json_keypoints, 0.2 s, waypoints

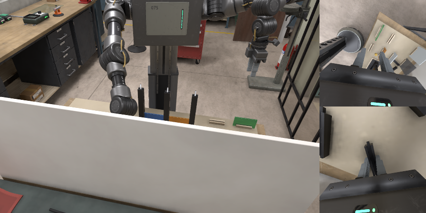R 666 -221 890, 0 0 -100, -51 86 0, 19. L 408 380 1184, 0 0 -100, 100 0 0, 40. Base. Camera 1350 -84 1722, -79 3 -62, 3 100 1
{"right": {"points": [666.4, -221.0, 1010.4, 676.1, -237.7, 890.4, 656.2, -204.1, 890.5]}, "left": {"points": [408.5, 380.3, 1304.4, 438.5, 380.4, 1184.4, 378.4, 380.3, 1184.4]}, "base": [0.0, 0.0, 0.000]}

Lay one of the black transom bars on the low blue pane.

{"right": {"points": [652.2, -211.9, 1054.9, 657.5, -220.3, 934.9, 646.9, -203.0, 934.9]}, "left": {"points": [408.2, 380.8, 1303.9, 438.7, 380.6, 1184.1, 378.6, 381.0, 1183.8]}}
